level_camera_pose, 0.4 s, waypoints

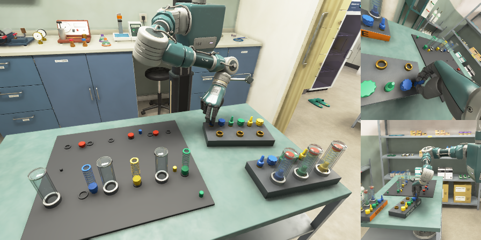R 150 437 645, -3 100 -5, -50 -6 -86, 6, tips 14 38 123, 23 57 125, 6 59 124, -10 40 58, -21 40 53. Base. Camera 501, 2 57 82, 100 -4 0
R537609411497600495450494414006t500500500i500500500m500500500r500500500l500500500 B500500500

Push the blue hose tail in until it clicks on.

R537609411496600497450495413033t500483501i501515500m500513500r500500506l500499504
